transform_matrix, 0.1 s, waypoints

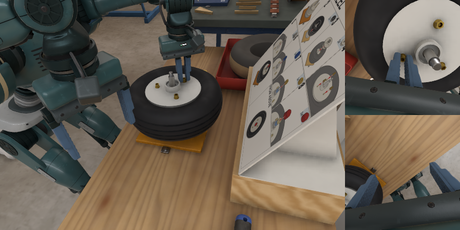R 460 -311 255, 1 0 -100, -50 -87 -1, 97. L 501 27 158, 0 0 -100, -86 -50 0, 10. Base. Camera 685 -541 529, -29 70 -65, 95 30 -10
right matrix: 0.867 -0.499 0.008 0.460 -0.499 -0.867 0.002 -0.311 0.006 -0.005 -1.000 0.255; gripper: 0.097
left matrix: 0.504 -0.864 -0.003 0.501 -0.864 -0.504 -0.002 0.027 0.000 0.004 -1.000 0.158; gripper: 0.010
base: 0.000 0.000 0.000

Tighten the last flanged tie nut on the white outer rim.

right matrix: 0.867 -0.499 0.008 0.460 -0.499 -0.867 0.002 -0.311 0.006 -0.005 -1.000 0.256
left matrix: -0.393 -0.919 0.001 0.501 -0.919 0.393 -0.007 0.027 0.006 -0.004 -1.000 0.159; gripper: 0.000
